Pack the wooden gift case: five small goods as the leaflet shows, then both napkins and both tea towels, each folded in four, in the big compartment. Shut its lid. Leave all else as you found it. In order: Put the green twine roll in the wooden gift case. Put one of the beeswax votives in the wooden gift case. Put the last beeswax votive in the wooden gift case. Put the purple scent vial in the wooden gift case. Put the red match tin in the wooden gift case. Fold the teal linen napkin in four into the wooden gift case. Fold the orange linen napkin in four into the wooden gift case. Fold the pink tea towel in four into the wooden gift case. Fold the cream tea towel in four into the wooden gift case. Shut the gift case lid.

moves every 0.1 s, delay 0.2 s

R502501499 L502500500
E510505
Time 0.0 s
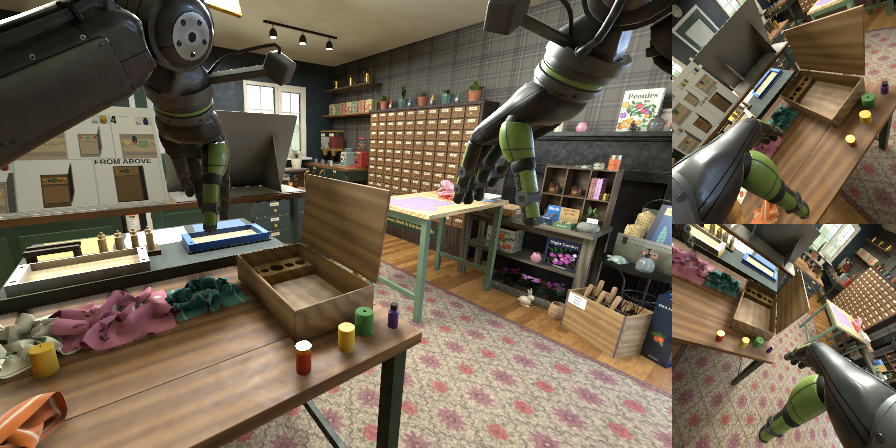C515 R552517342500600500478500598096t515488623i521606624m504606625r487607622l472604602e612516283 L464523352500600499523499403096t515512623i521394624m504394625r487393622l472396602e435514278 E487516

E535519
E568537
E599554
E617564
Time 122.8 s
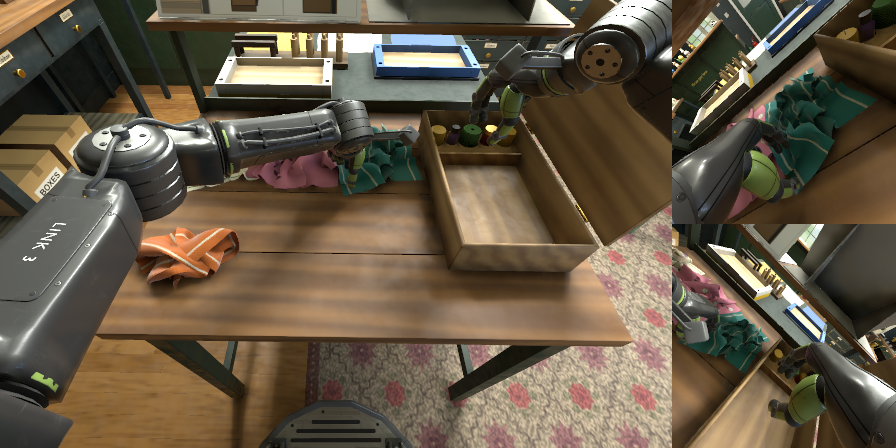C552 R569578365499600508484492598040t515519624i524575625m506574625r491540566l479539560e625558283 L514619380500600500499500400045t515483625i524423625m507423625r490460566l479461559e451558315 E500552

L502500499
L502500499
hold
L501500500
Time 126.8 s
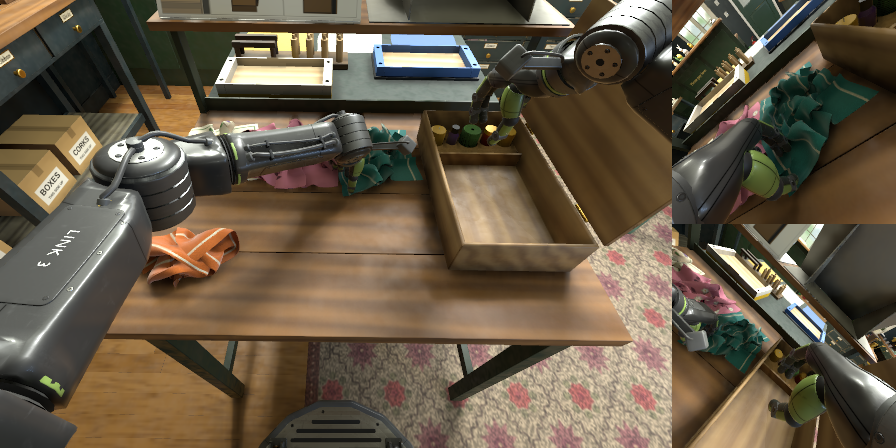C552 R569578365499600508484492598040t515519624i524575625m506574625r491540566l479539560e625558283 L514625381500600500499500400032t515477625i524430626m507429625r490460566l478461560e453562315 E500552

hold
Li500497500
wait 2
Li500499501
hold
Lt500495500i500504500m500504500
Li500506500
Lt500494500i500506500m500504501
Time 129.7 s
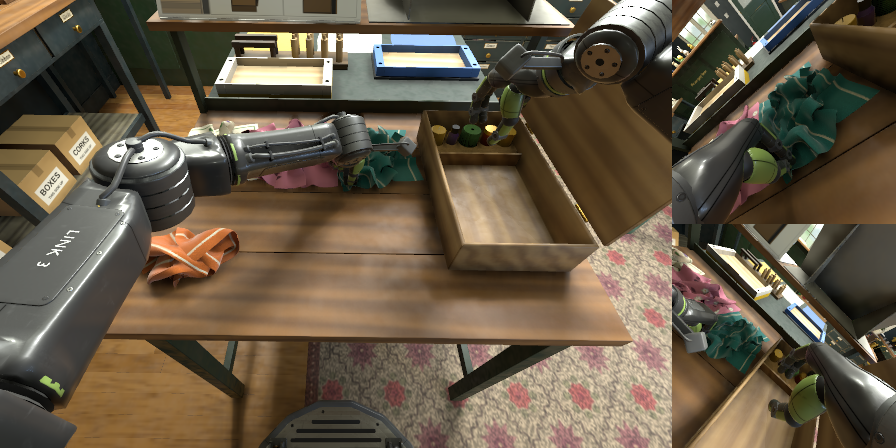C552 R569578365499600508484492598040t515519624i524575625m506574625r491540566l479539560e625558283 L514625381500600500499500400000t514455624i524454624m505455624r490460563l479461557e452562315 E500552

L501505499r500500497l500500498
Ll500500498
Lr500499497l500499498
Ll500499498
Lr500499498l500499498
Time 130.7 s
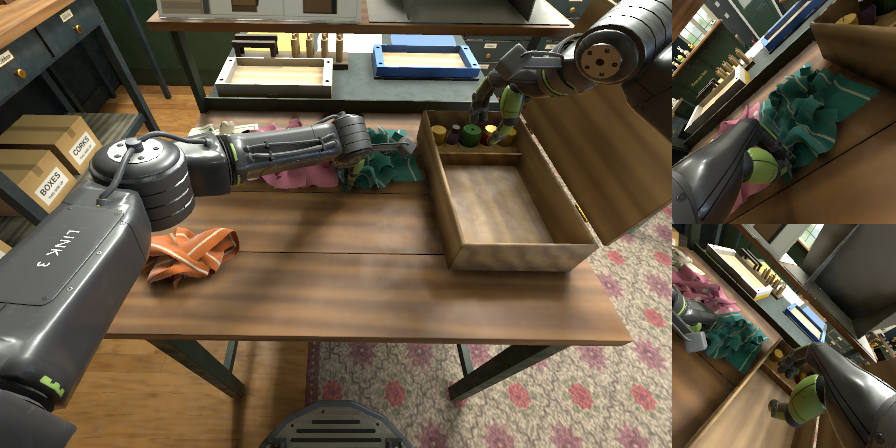C552 R569578366499600508484492598040t515519624i524575625m506574625r491540566l479539560e625558283 L514625381500600500499500400000t515455624i524454624m506455625r490458556l478458551e452562315 E500552

L501487497
L501486497
L501488498499500500500
L501491499
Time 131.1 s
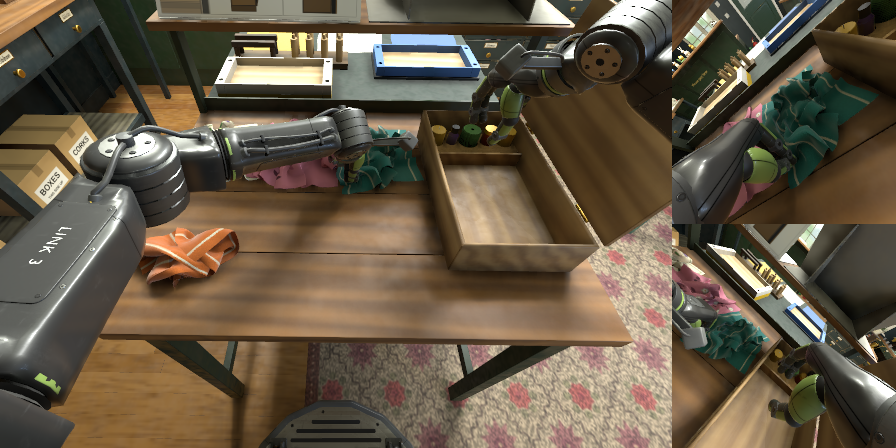C552 R569578365499600508484492598040t515519624i524575625m506574625r491540566l479539560e625558283 L514621380500600500499500400000t515454624i524454624m506455625r490457556l478458551e451561315 E500552

L501495499t500503501i499496501m501495501r500501503l501501503
Lr500502506l501502505
Lr500502507l501502506
L501500499t500494498i498504499m500501499r500501503l500501502
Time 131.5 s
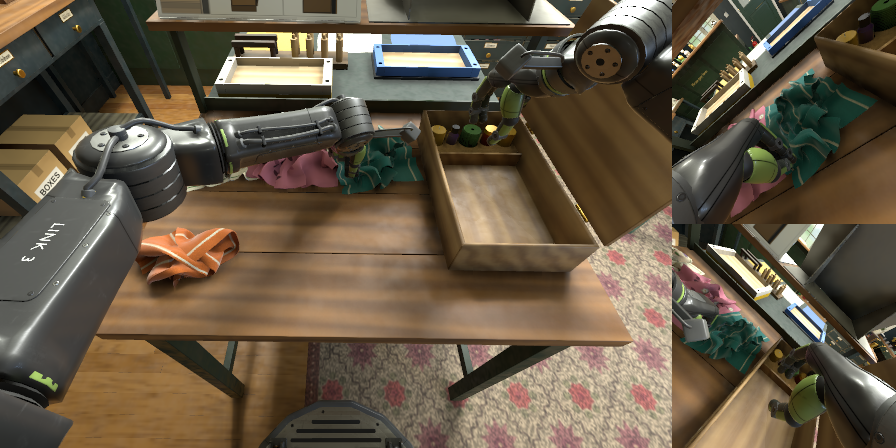C552 R569578365499600508484492598040t515519624i524575625m506574625r491540566l479539560e625558283 L514618379500600499499499400000t516455624i525450626m506453625r490458557l478459552e451558315 E500552

Lt500495498i499504499m499501499r500499497l500499498
Lt500500499i500502499m499498500r500500497l500499498
Lt500502499m500497501r500500501l501500500
Lt500500499m500498501r500501503l501501503
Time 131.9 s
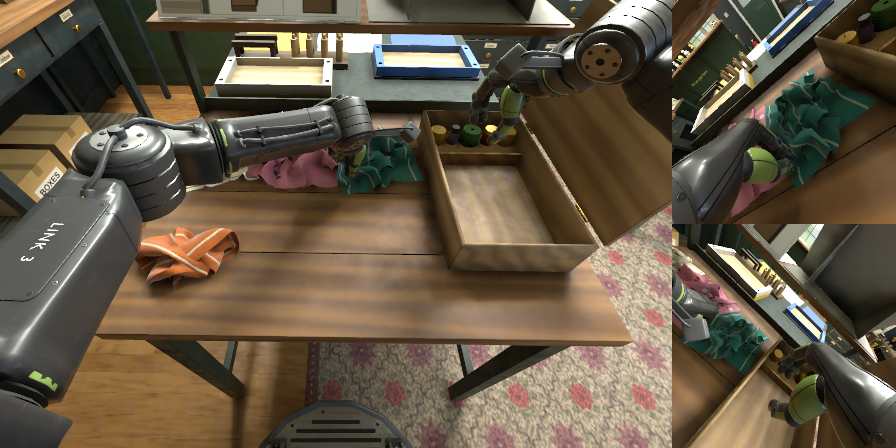C552 R569578365499600508484492598040t515519624i524575625m506574625r491540566l479539560e625558283 L514618379500600499499499400000t516455624i524449626m506452624r490459560l478459555e450558315 E500552

hold
Lt500497499l500500501
L501499499502500500500t500501499i501495501m500495501
L501497498505500500500t500516502i504483503m500486502r500500501l500500501
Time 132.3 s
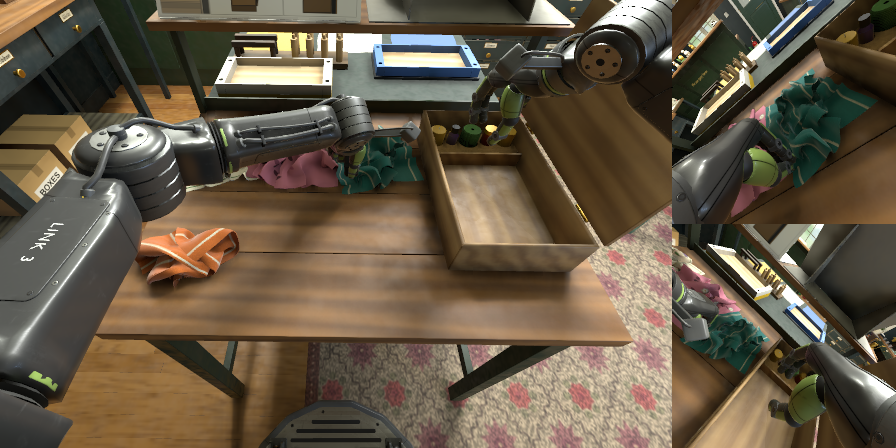C552 R569578365499600508484492598040t515519624i524575625m506574625r491540566l479539560e625558283 L514618379500600499499499400000t515457623i524451625m505452624r490459562l479460557e450558315 E500552

L501493496508500500500t500530501i502468502m500469503r500500502l500500502
L502490494512500500500t500533500i501466500m500469501
L503488494514500500500i498478497r500500502e486494500
L503489494514500500500t500510499m500490498r500500502l501500501e485493499
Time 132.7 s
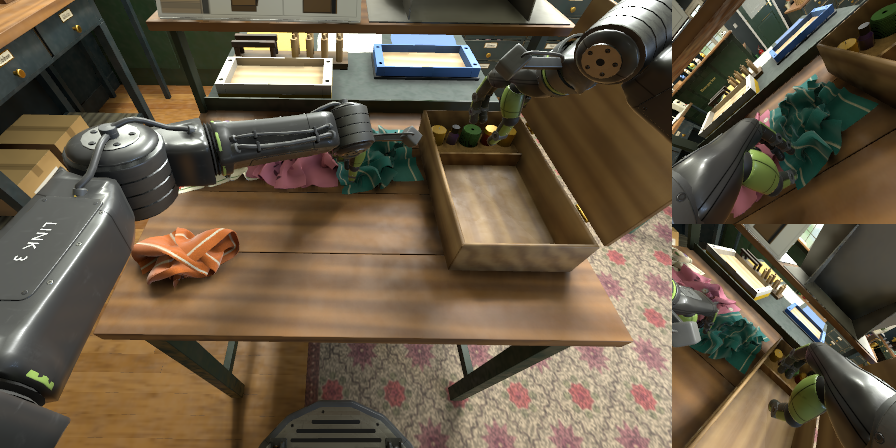C552 R569578365499600508484492598040t515519624i524575625m506574625r491540566l479539560e625558283 L514615379500600508499508400033t515478625i526429629m505429627r490460564l478460558e448558315 E500552

L502490494512500500500
L501493495510500500500l500501501
L502495497506500500500m501500500
Lt500499501i499500500
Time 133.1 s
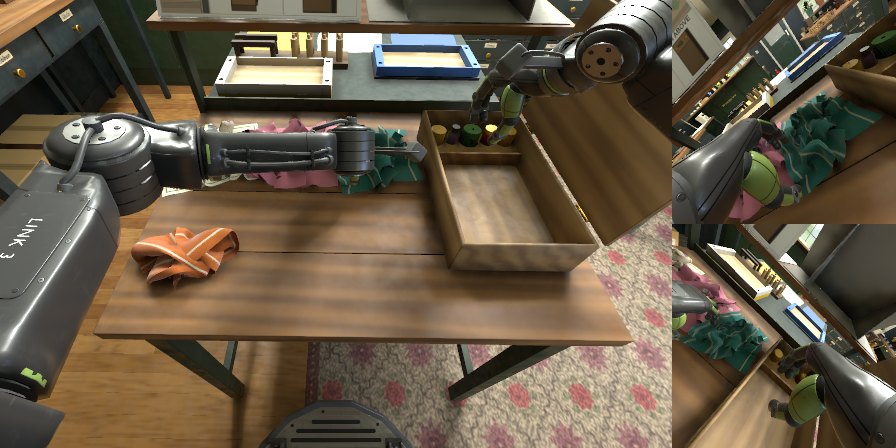C552 R569578365499600508484492598040t515519624i524575625m506574625r491540566l479539560e625558283 L514610377500596528499528404063t515493624i525414626m505414625r490460566l479460559e445556315 E500552

hold
Ll501500500
hold
Li500499500
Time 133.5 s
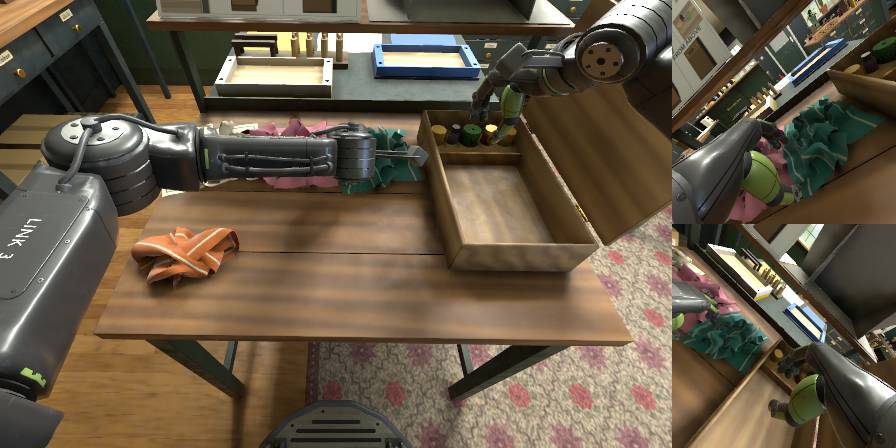C552 R569578365499600508484492598040t515519624i524575625m506574625r491540566l479539560e625558283 L514609377500595531499531405063t515492625i524414626m506414625r490460566l479461560e444556315 E500552

Lt500505500i499494500m500497500r500500503l500500501
Lt500512500i498489500m499490500r499499525l501503512
Lt500517499i498484499m498484500r498473550l499491537
Lt500515498i498489499m498484500r497443549l494460546
Li499493499m499489500r499443527l491439529
Lr500467506l494449505
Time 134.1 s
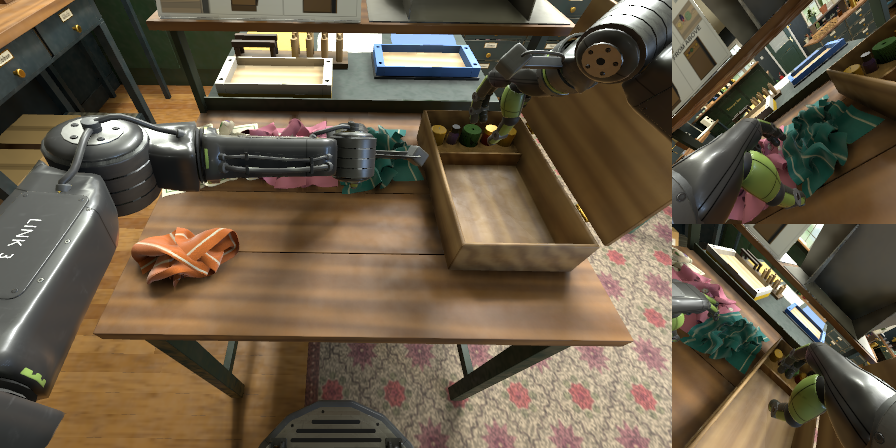C552 R569578365499600508484492598040t515519624i524575625m506574625r491540566l479539560e625558283 L514609377500595531499531405086t515504625i522402626m505404626r489457596l480464577e445556315 E500552

Lr500486498l499476494
Lr500490498l501490495
Li500498499r500493499
Ll499494497
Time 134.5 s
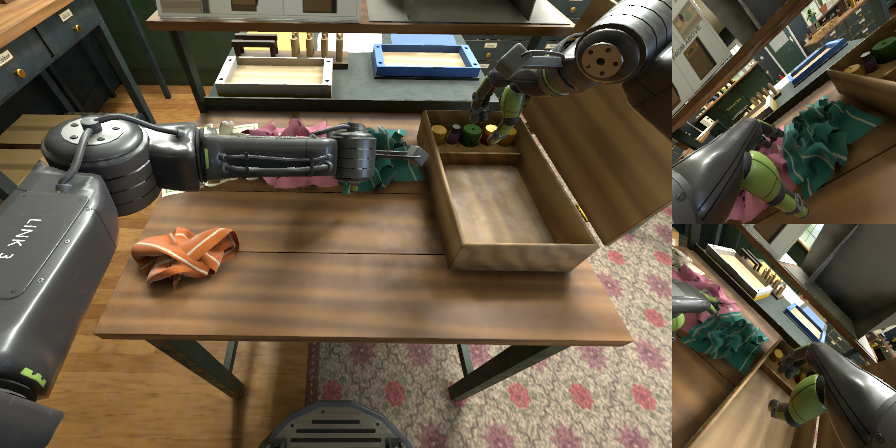C552 R569578365499600508484492598040t515519624i524575625m506574625r491540566l479539560e625558283 L514609377500595531499531405096t515512623i521396625m504394626r488400623l472403606e445556315 E500552

hold
hold
L501502501t500486502i500507500m500510500r500509500l500508504
L501503502t500483502i500509500m500512500r500512500l501509505
